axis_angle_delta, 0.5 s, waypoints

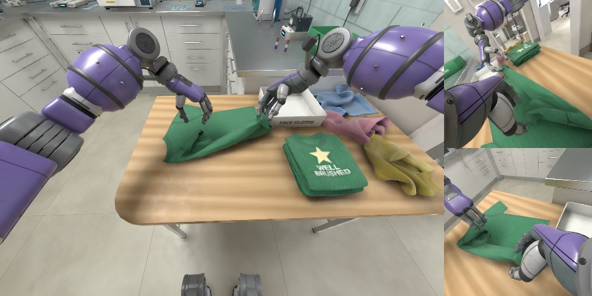R 560 -138 902, -59 44 -67, 81 36 -47, 32, tips 15 23 124, 21 70 125, 5 70 125, -12 71 122. L 566 89 880, -10 0 -99, 1 100 0, 43, tips 15 -18 124, 21 -76 126, 4 -76 126, -13 -76 122. Base. Head 0 52. Camera 187 0 1206, 62 0 -78, 0 -100 0

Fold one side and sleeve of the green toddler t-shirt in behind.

right position: 0.0 0.0 0.0; gripper: 3.2; thumb: 0.0 0.0 0.0; index: 0.0 0.0 0.0; middle: 0.0 0.0 0.1; ring: 0.0 0.0 0.0
left position: -0.2 -1.0 -0.5; rotation: 0.00 -0.51 -0.86 9.8; gripper: 4.4; thumb: 0.0 0.0 0.0; index: 0.0 0.0 0.0; middle: 0.0 0.0 0.0; ring: 0.0 0.0 0.0
base: 0.0 0.0 0.0
